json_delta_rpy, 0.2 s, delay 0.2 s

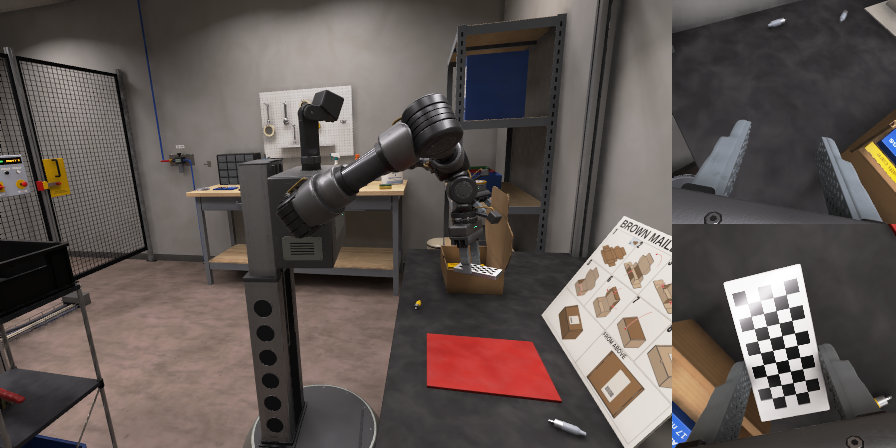R 510 -188 116, 15 -10 -98, -54 -84 0, 55. L 672 225 165, 51 -57 -64, -75 -66 -1, 53. Base. Camera 281 -1149 476, -13 96 -24, 99 13 -5

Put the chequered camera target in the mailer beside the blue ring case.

{"right": {"position": {"x": 6.0, "y": 36.4, "z": -1.5}, "rotation": {"roll": 0.2, "pitch": -0.3, "yaw": 7.9}, "grip": 0.37}}
